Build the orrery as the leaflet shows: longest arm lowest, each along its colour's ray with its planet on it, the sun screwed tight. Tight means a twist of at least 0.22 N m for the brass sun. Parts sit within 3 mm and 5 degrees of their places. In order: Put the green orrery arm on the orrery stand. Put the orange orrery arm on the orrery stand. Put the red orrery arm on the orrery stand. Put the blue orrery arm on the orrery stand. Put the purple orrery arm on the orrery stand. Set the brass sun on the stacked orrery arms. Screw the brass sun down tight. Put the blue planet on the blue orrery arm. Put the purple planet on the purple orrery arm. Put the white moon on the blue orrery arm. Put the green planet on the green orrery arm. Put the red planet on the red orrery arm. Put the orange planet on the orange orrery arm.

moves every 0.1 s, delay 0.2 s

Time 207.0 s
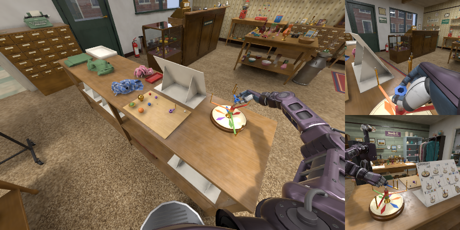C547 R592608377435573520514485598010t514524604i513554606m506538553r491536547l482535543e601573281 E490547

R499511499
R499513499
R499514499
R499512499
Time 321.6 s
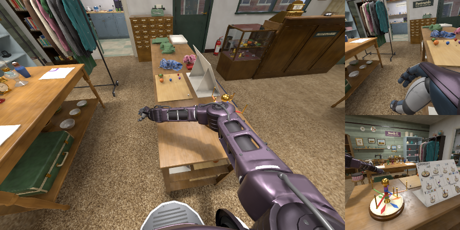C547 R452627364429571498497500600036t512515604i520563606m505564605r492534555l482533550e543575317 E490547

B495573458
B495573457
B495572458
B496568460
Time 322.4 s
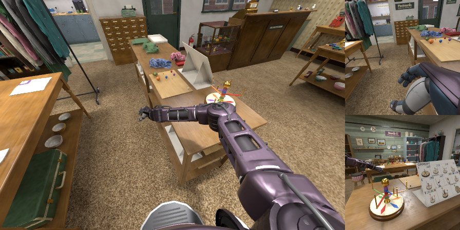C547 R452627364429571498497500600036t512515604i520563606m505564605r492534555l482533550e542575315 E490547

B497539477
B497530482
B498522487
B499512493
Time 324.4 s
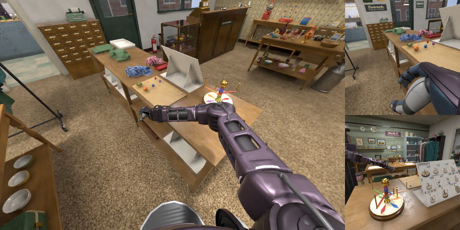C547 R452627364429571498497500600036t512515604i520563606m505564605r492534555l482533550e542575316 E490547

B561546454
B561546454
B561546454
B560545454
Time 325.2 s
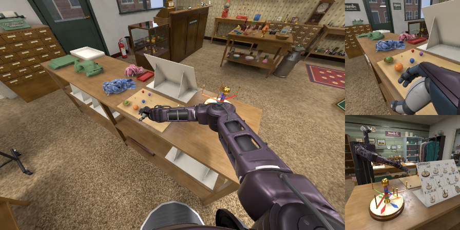C547 R452627364429571498497500600036t512515604i520563606m505564605r492534555l482533550e543575314 E490547

B547536464
B544534466
B540531469
B534527474
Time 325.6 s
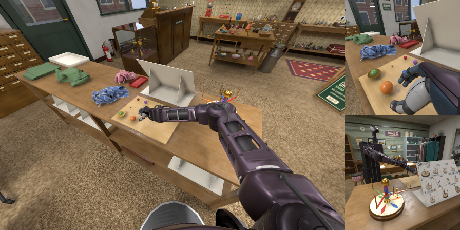C547 R452627364429571498497500600036t512515604i520563606m505564605r492534555l482533550e542575315 E490547

B530523477
B525519481
B520516485
B514512489
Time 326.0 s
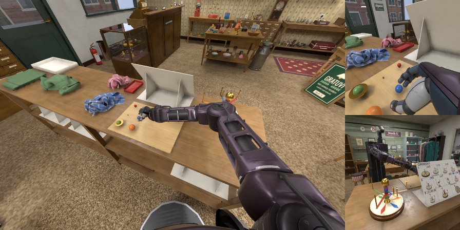C547 R452627364429571498497500600036t512515604i520563606m505564605r492534555l482533550e542575315 E490547

B508507493
hold
hold
hold
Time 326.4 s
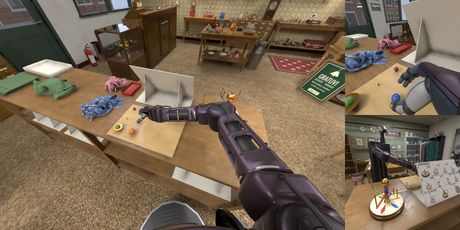C547 R452628364429571498497500600036t512515604i520563606m505564605r492534555l482533550e542575315 E490547

hold
hold
hold
hold
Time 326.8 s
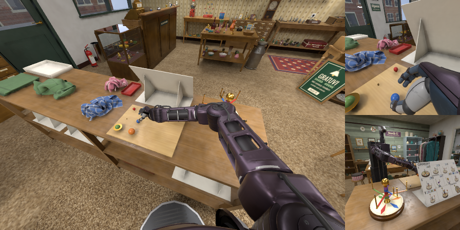C547 R452628364429571498497500600036t512515604i520563606m505564605r492534555l482533550e541575315 E490547

R500500499
R500507504
R501515508500501500500
R500518506
R499516501
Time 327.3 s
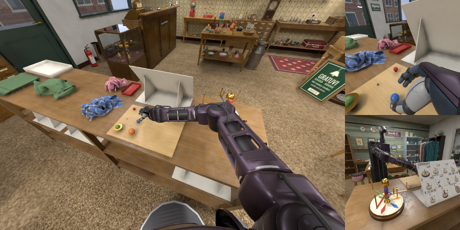C547 R452630365429571498497500600036t512515604i520563606m505564605r492534555l482533550e540576315 E490547

R499509499
hold
R500500499
hold
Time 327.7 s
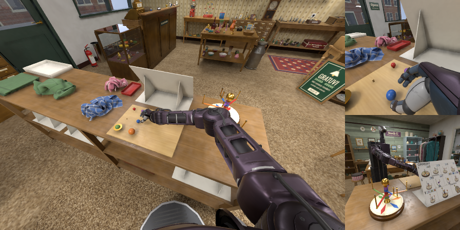C547 R452635366429571498498500600036t512515604i520563606m505564605r492534555l482533550e539580314 E490547

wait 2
R492502499
R485505499
R483508498
R488509499501500499500
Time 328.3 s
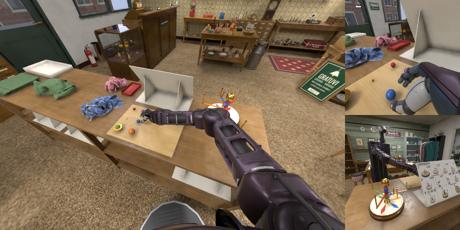C547 R450636367429571498498500600036t512515604i520563606m505564605r492534555l482533550e535581313 E490547

R493509499
R496507499
R498505499
hold
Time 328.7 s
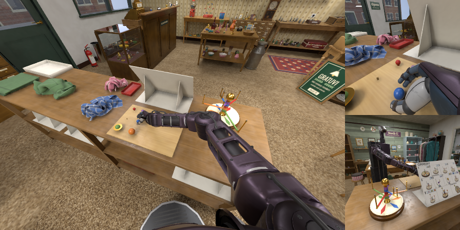C547 R446640366430571499498500600036t512515604i520563606m505564605r492534555l482533550e531584312 E490547

hold
R499499499
Rt500505500i500494500m500496500
hold
Ri500494499m500496500
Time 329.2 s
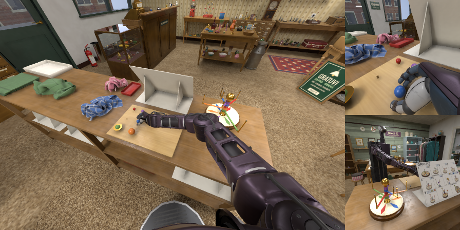C547 R446641366430571499498500600035t513516604i520562606m505563605r492534555l482533550e530584312 E490547

Rt500504500i500494499m500496500
Ri500495500m500496500
Rt500504500m500496500
Rt500504500i500496500m500496500
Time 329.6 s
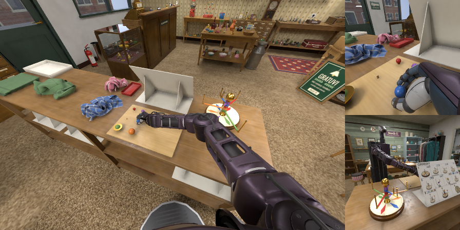C547 R446641367430571499498500600022t513521604i520554605m505557605r492534555l482533550e530584312 E490547

Rt500504500i500501500m500496500
Rt500499500m500496500
Rt500504499i499497499m500499499
Rt501508498i499494499m500497499r500500498l500500498
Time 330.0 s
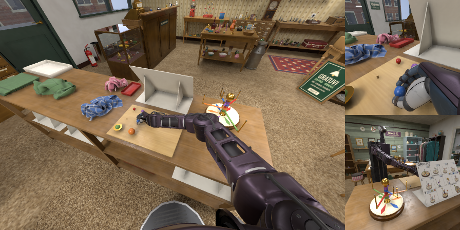C547 R446641367430571499498500600020t513522605i520554605m505554606r492534555l482533550e530584312 E490547

Rt500506499i499496499m500499499
Rt500506498m500498499r500500498
Rt500507498i499496499m500497499r500500498l501501498
Rr500500498
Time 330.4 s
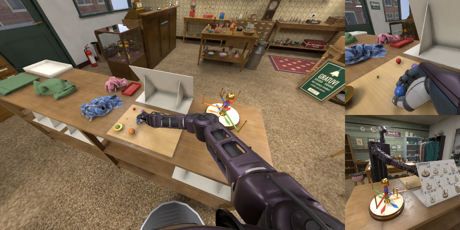C547 R446641366430571499498500600018t512524604i520553605m505555605r492534553l482533548e530584312 E490547

Rr500500498l501501498
Rr500500498l500500498
R500496499
R500491499r500500498l500500498
R503485499500501500500e507488506
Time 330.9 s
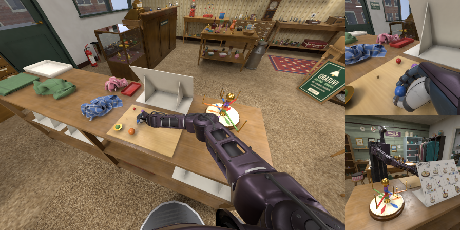C547 R446641366430571499498500600018t512524604i520553605m505555605r492534550l482534545e531584312 E490547

R507480500
R517474502500502500500t501507499r500501499l500501499
R528468504500504500500
R538461506500505500500t501508498i500495498m500496498
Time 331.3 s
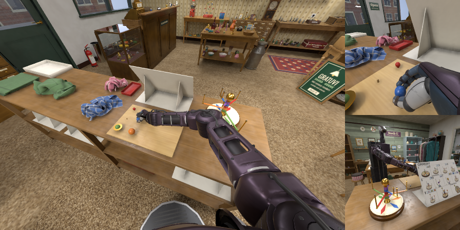C547 R448634367430571500499500600018t512524604i520553605m505555605r492534549l482534544e536578314 E490547

R543457507500506500500t501509498r499501499e542470504
R544456507500506500500t502510497i499494498m500495498e541467501
R544458507500506500500t502511497e540467497
R546460508500507500500m500494498e540469493
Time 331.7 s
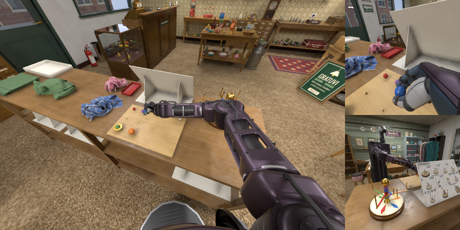C547 R464618370430571506507499600016t512524604i520552605m505554605r492536548l482535543e553567316 E490547

R550463509500507500500t501510497e539471490
R553468509500507500500
R555473509500507500500
R554480509500508500500
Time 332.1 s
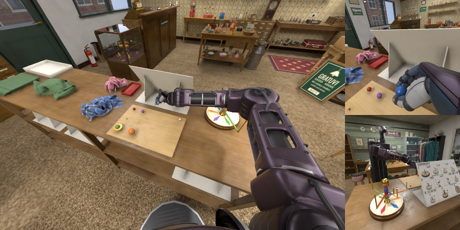C547 R484602374430571513517499598016t513525604i520552605m505554605r491536548l482535543e570555312 E490547

R550487508500507500500t500508498i499496499m500496499e529489483
R542492507500506499500t500507499
R533496506500505499500
R533499506500505500500t500507498
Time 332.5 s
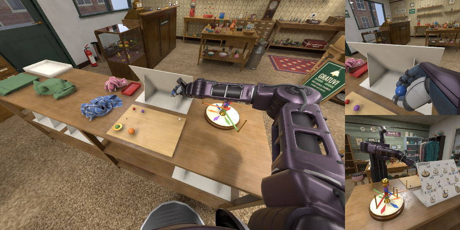C547 R506596378432570520527499596016t513525604i520552605m505554605r491536548l482535543e582552305 E490547

R540499507500506500500i500497500
R550499508500507500500
R556499509500508500500
R559499510500509500500e517496483
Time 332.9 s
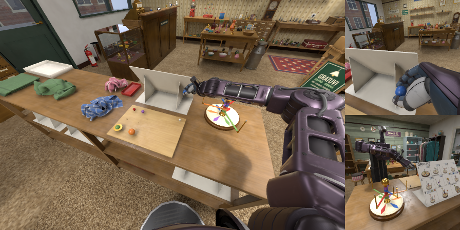C547 R522595381434571525535499594016t513524604i520552605m505554605r491536548l482535543e590552299 E490547

R561499511500509500500e515493484
R560499511500509500500
R560498511500509499500
R560499510500509499500
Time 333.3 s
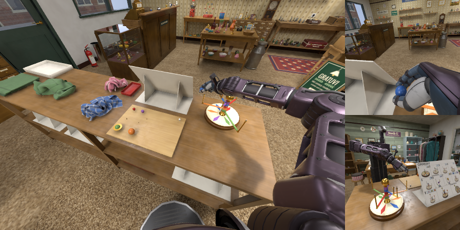C547 R547594386437570533546500589016t513524604i520552606m505554605r491536548l482535543e596549292 E490547

R559499510500509500500
R556499510500509500500
R550500509500508499500
R535503506501505499500e498501502
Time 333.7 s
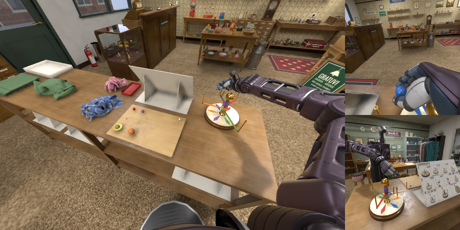C547 R572594391442571540557500582016t513524604i520552606m505554605r491536548l482535543e598550289 E490547

R519509503501503500500t501509498i499496498m500495498e498503502
R507509501500502500500t501507498m500496498
Ri499497499
hold
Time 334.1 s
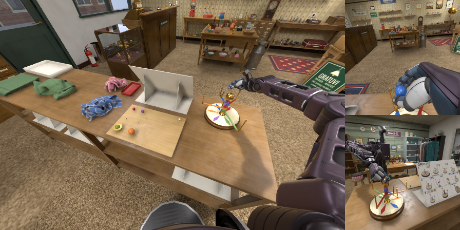C547 R586597394445570545562500578016t513524604i520551605m505554605r491536548l482535543e598552290 E490547

hold
hold
hold
hold
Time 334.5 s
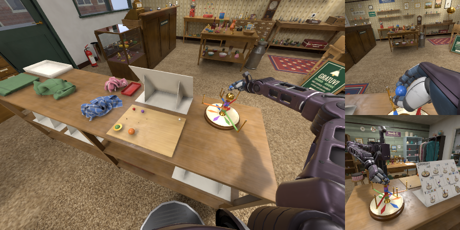C547 R586598394445571545563500578016t513524604i520552605m505554605r491536548l482535543e598552290 E490547

R498499499
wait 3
R490501505
R483503511
R483506511
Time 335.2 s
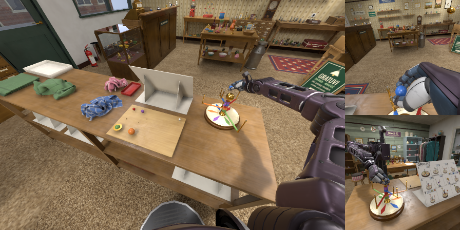C547 R586598394445571545563500578016t513524604i520552605m505554605r491536548l482535543e597552292 E490547

R489506507
R494504502
R498501500
R499501499
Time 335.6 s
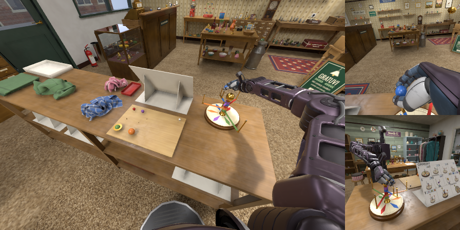C547 R580600399445571544563500578016t513524604i520552605m505554605r491536548l482535543e593553295 E490547

R499502499
R499503498
R499502498
R499501498
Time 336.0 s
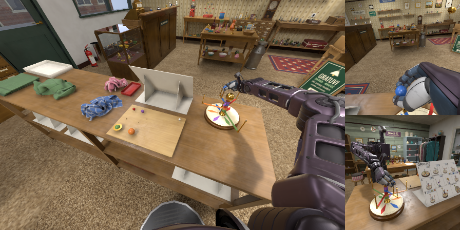C547 R580601399445571545563500578016t513524604i520552605m505554605r491536548l482535543e593554296 E490547

hold
hold
R498501499
R498503499
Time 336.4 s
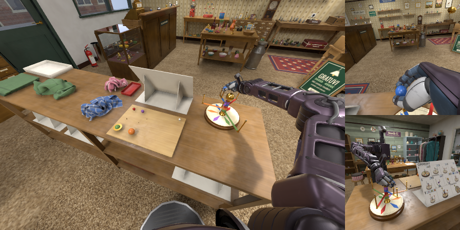C547 R580602399445571545563500578016t513524604i520552605m505554605r491536548l482535543e593554296 E490547

R499503498
R499502498
R499501498
Rt500505499m500497499
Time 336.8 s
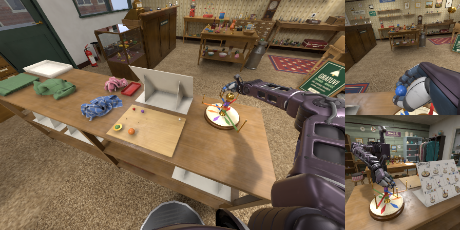C547 R580603399445571545563500578016t513524604i520552605m505554605r491536548l482535543e592554296 E490547

Rt500502500i500499500m500499500
Rt500499500i500501500m500501500
Rt500497500i500503500m500503500
Rt500495500i500505500m500505500
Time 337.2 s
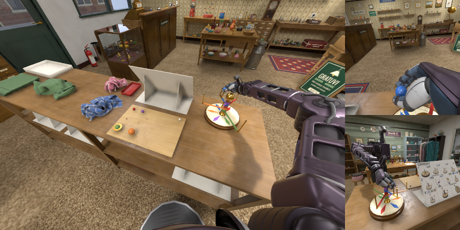C547 R580604399445571545563500578017t513524604i520552606m505555605r491536548l482535543e592555296 E490547

Rt500491500i500512500m500509500r500500501l500499501
Rt500494500i500509500m500506500r500498505l500498505
Rl500499503
Rr500499503
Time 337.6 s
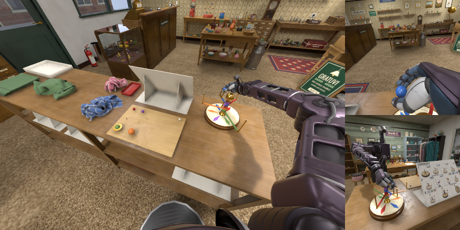C547 R580604399445571545563500578034t513516604i520562606m505563605r491535549l482534544e592555296 E490547

Rr500500502l500500501
R499498498
R502494496r500499502
R505490493r500500502l501500501
R510488489l501500501
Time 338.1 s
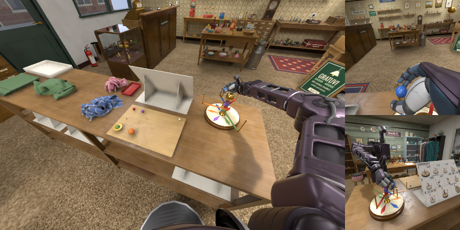C547 R581603398445571545563500578036t512515604i520564606m505563605r491534553l481533547e593554296 E490547

R513489486
R512491487r500500501l500500501
R508493491l500500501
R503496495l500500501
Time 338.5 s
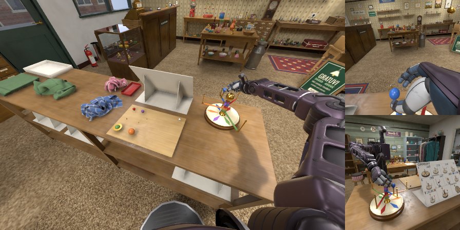C547 R585599395445571545563500578036t512515604i520564606m505563605r491534555l482533548e597553291 E490547

hold
Rl500500501
hold
R499498499i500499500
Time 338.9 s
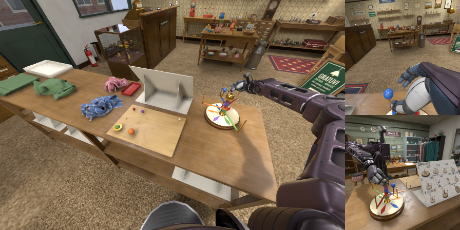C547 R587598393445571545563500578036t512515604i520564606m505563605r491534556l482533550e598553290 E490547

R499488499m500499501
R498476498
R498464498t500501500m500499500
R498460498e502485496
R498466499
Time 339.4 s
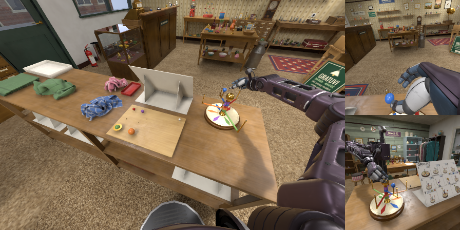C547 R587590393445571545563500578035t512515604i520563605m505563606r491534556l482533550e599550288 E490547

R498477499
R499489499
hold
hold
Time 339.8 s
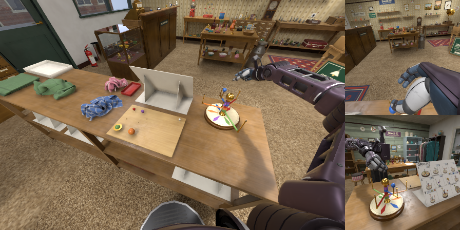C547 R587580393445571545563500578034t513516604i520563605m505562605r491534556l482533550e599546288 E490547

hold
B500503498
B502511492
B504522484
B506535476
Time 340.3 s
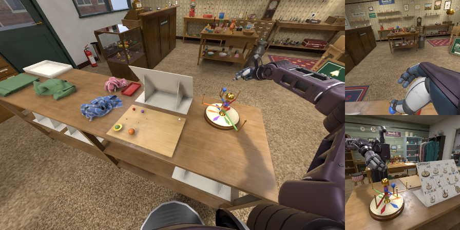C547 R586580393445570545563500578034t513516604i520563605m505562605r491534556l482533550e599546288 E490547

B507545468
B509555461
B510561457
B511564455
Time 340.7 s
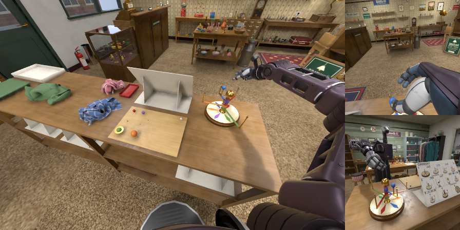C547 R586580393445571545563500578034t513516604i520563605m505562605r491534556l482533550e599546288 E490547

B512566453
B513566452
B512563455
B510558459
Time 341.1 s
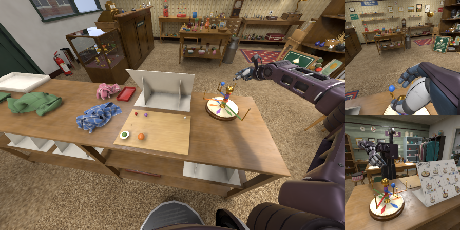C547 R587580393445571545563500578034t513516604i520563605m505562605r491534556l482533550e599546288 E490547

B508550464
B507541471
B505531478
B503518487
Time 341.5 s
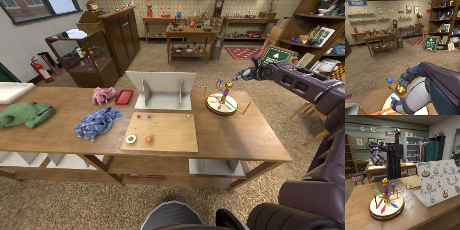C547 R587580393445571545563500578034t513516604i520563605m505562605r491534556l482533550e600546288 E490547

hold
hold
hold
hold
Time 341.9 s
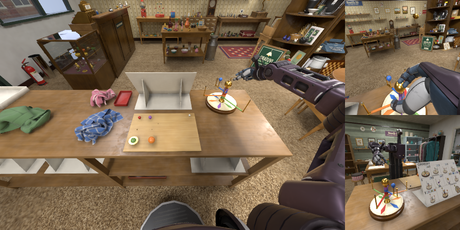C547 R587580393445571545563500578034t513516604i520563605m505562605r491534556l482533550e599546288 E490547

hold
hold
hold
hold
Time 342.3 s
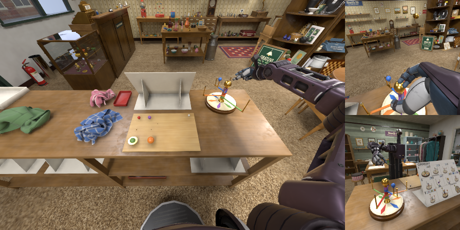C547 R587580393445571545563500578034t513516604i520563605m505562605r491534556l482533550e600546288 E490547

R487504497500499500500
R473510495500498500500
R457517492500496500500
R447521490500495500500
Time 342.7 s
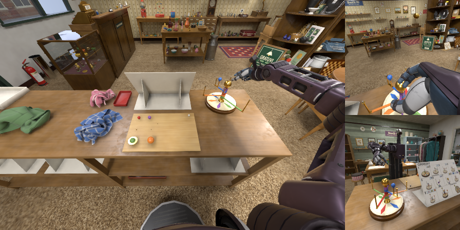C547 R582582392444571544562500579034t513516604i520563605m505562605r491534556l482533550e599546288 E490547

R440524489500495500500
R437526489500495500500
R436526489500494500500e488510515
R436526489500494500500e484511519
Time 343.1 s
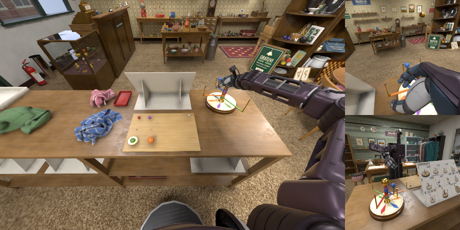C547 R558592389442571540556500583034t513516604i520563605m505562605r491534556l482533550e597549291 E490547

R436527488500494500500e482513520
R437526489500494501500
R437526489500494501500
R437526489500495500500e472518521
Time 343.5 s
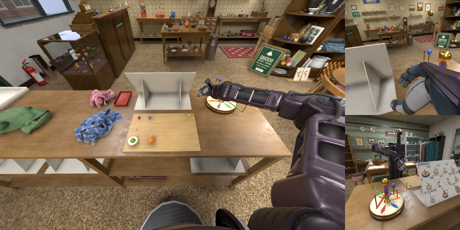C547 R532603384439571535549500587034t513516604i520563605m505562605r491534556l482533550e590555299 E490547

R436526489500495500500e468518521
R436526489500494500500e463520521
R437526489500494500500e461522518
R437527488501495500500e458523516
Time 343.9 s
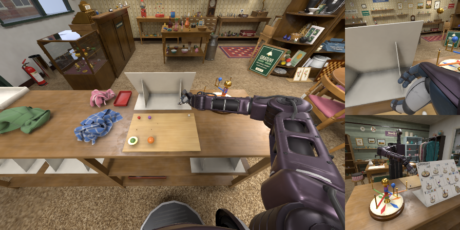C547 R506614380436571529542500591034t513516604i520563605m505562605r491534556l482533550e576563308 E490547

R437526488501495500500e454523514
R439526489500495500500e453522510
R447523491500495500500e457520506
R457522492500496500500e464518502
